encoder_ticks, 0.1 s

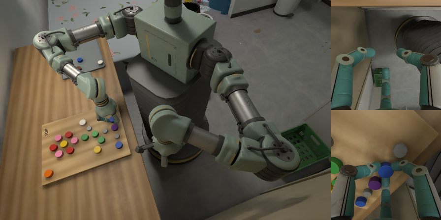R joints 92 27 -102 122 -123 95 93, 389 -78 812, 0 0 -100, -89 45 0, 23, tips 0 -19 144, 16 10 144, -18 10 145. L joints 96 59 -85 132 -121 117 -55, 365 258 914, 0 0 -100, 2 -100 0, 48, tips 0 32 146, 28 -16 147, -27 -16 147. Torso joints 270. Base. Camera 521 420 1574, -37 -37 -85, -66 75 -4
3097,2350,888,3433,646,3133,3109,23,0,-19,144,16,10,144,-18,10,145,3138,2718,1085,3546,675,3384,1424,48,0,32,146,28,-16,147,-27,-16,147,270,0,0,2048

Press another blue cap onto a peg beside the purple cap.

3081,2349,878,3425,632,3123,3111,30,0,15,120,-23,-13,107,23,-15,106,3138,2717,1084,3543,675,3384,1422,48,0,33,146,28,-16,146,-28,-16,146,270,0,0,2048
